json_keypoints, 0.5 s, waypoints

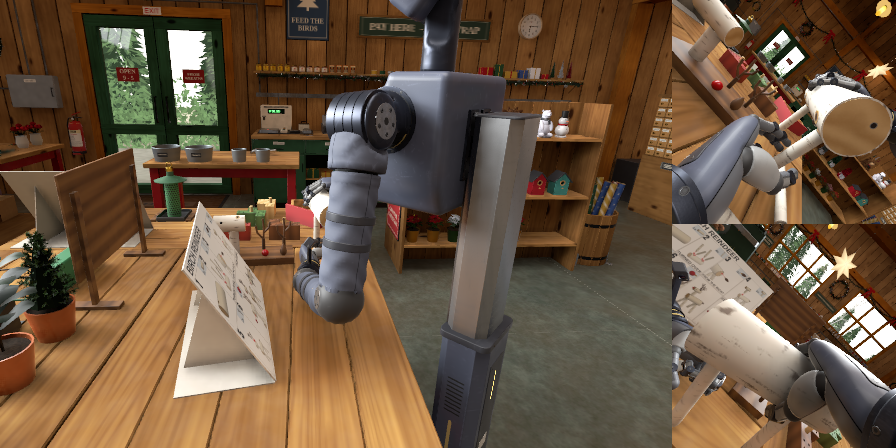R 487 -101 182, 32 39 -86, 39 78 50, 69, tips 15 6 125, 19 95 126, 4 84 126, -12 87 122, -28 102 103. L 400 -53 86, 0 -100 -1, -100 0 -3, 34, tips 15 -23 124, 24 -71 125, 7 -71 125, -10 -41 63, -22 -39 57. Base. Camera -374 806 562, 62 -72 -33, -75 -66 2
{"right": {"points": [448.7, -147.9, 285.1, 469.7, -135.6, 159.5, 504.6, -66.7, 203.6], "thumb": [14.9, 5.6, 125.2], "index": [19.4, 95.3, 125.8], "middle": [4.2, 83.9, 125.6], "ring": [-12.5, 86.6, 121.6], "little": [-27.6, 102.3, 103.3]}, "left": {"points": [400.3, 67.2, 87.0, 373.4, -52.8, 85.6, 427.0, -52.8, 87.3], "thumb": [15.0, -22.7, 124.4], "index": [23.9, -71.3, 125.3], "middle": [6.7, -71.5, 124.8], "ring": [-10.1, -40.7, 62.8], "little": [-21.6, -39.2, 56.7]}, "base": [0.0, 0.0, 0.000]}

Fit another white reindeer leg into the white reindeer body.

{"right": {"points": [448.5, -147.1, 287.6, 471.6, -129.9, 165.5, 500.5, -72.4, 201.2], "thumb": [18.8, 44.5, 121.2], "index": [18.5, 76.0, 127.7], "middle": [4.1, 70.2, 122.0], "ring": [-12.7, 81.7, 121.4], "little": [-27.7, 102.2, 103.3]}, "left": {"points": [400.4, 85.3, 87.8, 371.2, -34.7, 86.3, 429.3, -34.7, 88.2], "thumb": [15.0, -21.0, 124.4], "index": [23.8, -72.6, 125.2], "middle": [6.6, -72.7, 125.0], "ring": [-10.1, -40.7, 65.7], "little": [-20.7, -39.2, 59.7]}, "base": [0.0, 0.0, -0.001]}
